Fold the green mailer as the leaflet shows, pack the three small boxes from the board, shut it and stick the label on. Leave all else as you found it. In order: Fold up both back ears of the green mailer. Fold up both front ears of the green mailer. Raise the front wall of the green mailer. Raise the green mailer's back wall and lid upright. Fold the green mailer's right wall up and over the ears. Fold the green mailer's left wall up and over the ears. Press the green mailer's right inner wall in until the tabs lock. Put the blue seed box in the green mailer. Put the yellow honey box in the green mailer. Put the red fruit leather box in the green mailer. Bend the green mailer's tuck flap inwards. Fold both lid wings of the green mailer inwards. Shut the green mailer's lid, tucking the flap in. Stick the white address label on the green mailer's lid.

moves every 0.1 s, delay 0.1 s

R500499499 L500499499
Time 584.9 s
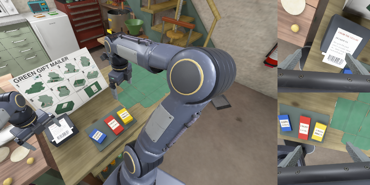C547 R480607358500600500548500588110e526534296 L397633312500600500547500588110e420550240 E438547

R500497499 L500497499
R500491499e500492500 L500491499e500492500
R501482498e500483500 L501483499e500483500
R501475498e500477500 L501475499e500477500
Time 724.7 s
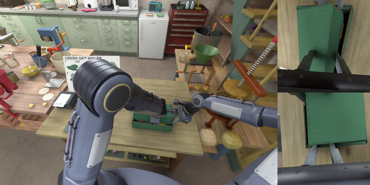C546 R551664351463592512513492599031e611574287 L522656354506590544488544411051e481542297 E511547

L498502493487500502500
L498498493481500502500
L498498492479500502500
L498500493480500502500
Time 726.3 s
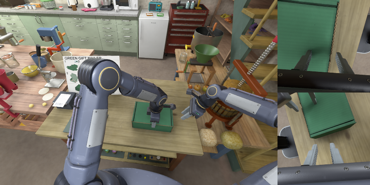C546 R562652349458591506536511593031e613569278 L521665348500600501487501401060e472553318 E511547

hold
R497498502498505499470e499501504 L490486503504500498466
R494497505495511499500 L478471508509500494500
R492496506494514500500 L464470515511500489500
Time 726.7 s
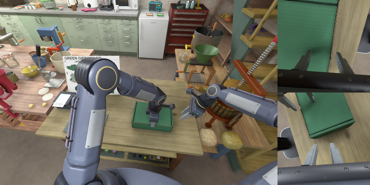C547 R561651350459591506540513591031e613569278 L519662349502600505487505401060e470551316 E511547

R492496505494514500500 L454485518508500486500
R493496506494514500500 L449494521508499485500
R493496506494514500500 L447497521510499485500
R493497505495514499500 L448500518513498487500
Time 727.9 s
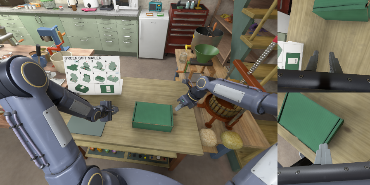C547 R553647358463593506583531546000e603563287 L459661368529572564505565424026e430545305 E511547

R494497505494514500500 L443504503519497501500
R493497505494514500500 L441502502518498501500
R493496505494514500500 L442501502516499501500
R494496505494514500500 L441500500515501501500
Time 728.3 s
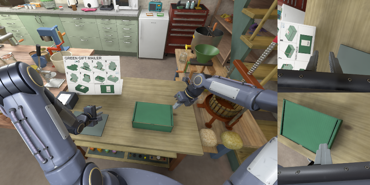C547 R551646360464593506591534526000e599562289 L435662369525554580506582443026e421552310 E511547

R494496506494514500500 L441499500514502500500
R494497505494514500500 L442499499513502500500
R494497505495514499500 L443499499512502501500
R494496505495514499500 L443498499511503501500
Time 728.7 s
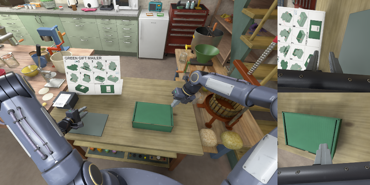C547 R549645363465594505594535504000e595561292 L411663369527538589504591460026e408562311 E511547

R494496505495513500500 L444497499510504501500
R497498503496509500500 L442498500509504501500
R499499500 L444498501509504501500
L446498502509504501500
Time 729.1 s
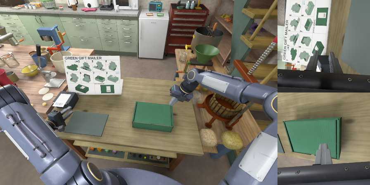C547 R546644365467594504593534487000e592560294 L388662370532526591501596472026e398572311 E511547

L445498504509504501500
L446498506508504501500
L450498506507504501500
L469498504
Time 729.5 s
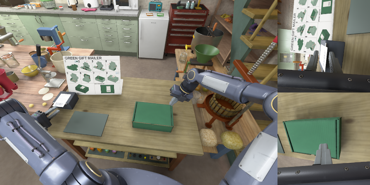C547 R547644365467594504593534487000e592560294 L365662372538516591499599484026e388587309 E511547

L488498501502501500500
hold
hold
hold
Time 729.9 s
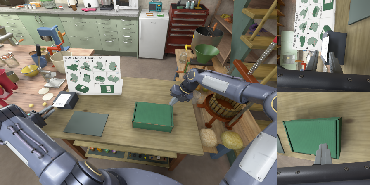C547 R547644365467594504593534488000e592560294 L359662372540513591499599486026e385594308 E511547

hold
R501499499 L502498500
R502499499
L502498500
hold
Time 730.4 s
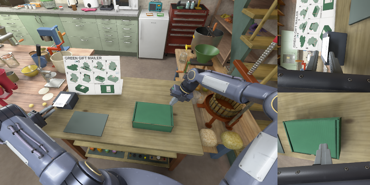C547 R547644365467594504593534488000e592560294 L360662373539513591499599486026e385593308 E511547

hold
hold
L503505505504500500494
L505511511507501500500
L506511515506501499500
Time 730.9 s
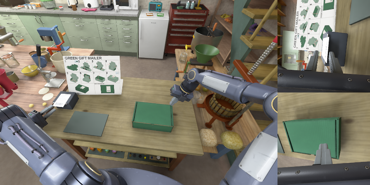C546 R547644365467594504593534488000e592560294 L361663374540510591499599489026e385594309 E511547

L506504514
L507500514501500500500
L507499513
L505499508
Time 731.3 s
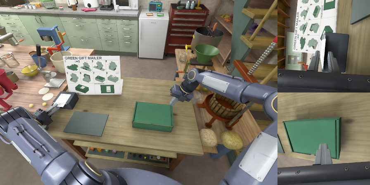C547 R547644365467594504593534488000e592560294 L363665380540506591499600494020e385600311 E511547

hold
hold
L500498499500500500480
hold
hold
